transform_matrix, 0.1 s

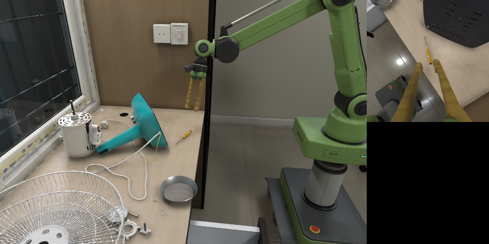R 199 -747 133, 31 -14 -94, -39 -92 0, 30. Camera 1252 -644 606, -88 -12 -46, -13 99 0
matrix: 0.863 -0.394 0.315 0.199 -0.369 -0.919 -0.139 -0.747 0.344 0.003 -0.939 0.133; gripper: 0.030

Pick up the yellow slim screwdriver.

matrix: 0.864 -0.394 0.314 0.199 -0.369 -0.919 -0.138 -0.746 0.343 0.003 -0.939 0.113
